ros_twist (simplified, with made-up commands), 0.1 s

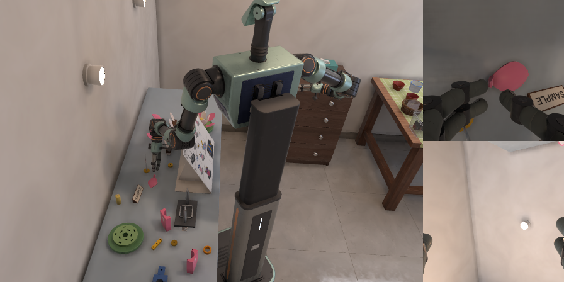R 431 -570 1149, 85 52 -7, -52 85 2, 126, tips 0 -75 146, 12 74 147, -12 74 147. L 347 356 853, -39 25 -88, -76 46 47, 12, tips 0 15 145, 12 -14 147, -12 -13 147. Base. Camera -999 718 2192, 69 -35 -64, -42 -91 5

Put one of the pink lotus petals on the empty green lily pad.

right_twist: {linear: {x: 0.000, y: 0.000, z: 0.000}, angular: {x: 0.00, y: 0.00, z: 0.00}}
right_gripper: {position: 0.126}
right_thumb: {thumb_x: 0.000, thumb_y: 0.000, thumb_z: 0.000}
right_index: {index_x: 0.000, index_y: 0.000, index_z: 0.000}
right_middle: {middle_x: 0.000, middle_y: 0.000, middle_z: 0.000}
left_twist: {linear: {x: -0.033, y: 0.015, z: -0.060}, angular: {x: 0.00, y: 0.00, z: 0.00}}
left_gripper: {position: 0.012}
left_thumb: {thumb_x: 0.000, thumb_y: 0.000, thumb_z: 0.000}
left_index: {index_x: 0.000, index_y: 0.000, index_z: 0.000}
left_middle: {middle_x: 0.000, middle_y: 0.000, middle_z: 0.000}
cmd_vel: {linear: {x: 0.000, y: 0.000}, angular: {z: 0.00}}
